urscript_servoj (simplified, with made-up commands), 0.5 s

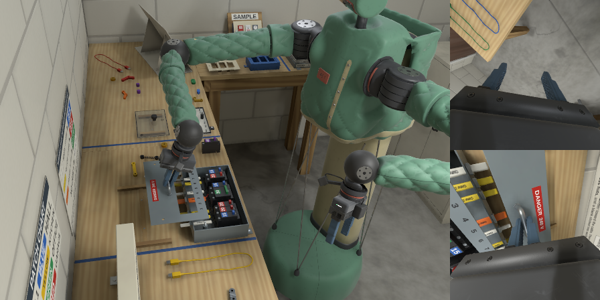R joints 85 28 -92 97 -115 87 3, 853 -33 139, 32 -13 -94, 86 -37 34, 9. L joints 96 85 -94 128 -105 84 -38, 615 498 232, 27 12 -95, -95 -13 -29, 73. Torso joints 730. Base. Camera 1388 973 1137, -49 -63 -60, -82 58 5
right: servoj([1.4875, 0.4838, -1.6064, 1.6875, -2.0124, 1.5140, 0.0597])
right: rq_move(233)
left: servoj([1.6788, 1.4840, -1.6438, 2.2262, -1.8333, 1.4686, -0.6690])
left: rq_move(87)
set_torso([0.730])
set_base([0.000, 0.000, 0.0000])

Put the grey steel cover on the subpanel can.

right: servoj([1.4803, 0.4710, -1.6183, 1.8702, -2.0230, 1.5903, 0.2500])
right: rq_move(254)
left: servoj([1.6802, 1.4832, -1.6427, 2.2257, -1.8317, 1.4707, -0.6692])
set_torso([0.728])
set_base([0.000, 0.000, -0.0001])
